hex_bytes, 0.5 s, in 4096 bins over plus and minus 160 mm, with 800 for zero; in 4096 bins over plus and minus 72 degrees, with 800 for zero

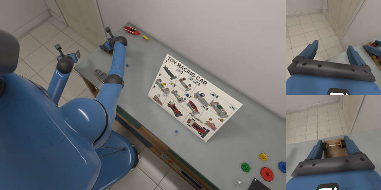R -280 975 862, -60 62 51, 65 0 76, 69. L -472 902 711, -24 57 79, 96 0 29, 94. Base. Camera 1002, -2 90 43, 100 2 0

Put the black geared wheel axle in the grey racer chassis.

8C77AA7457FF8197E95FA800800800800800800000800800800
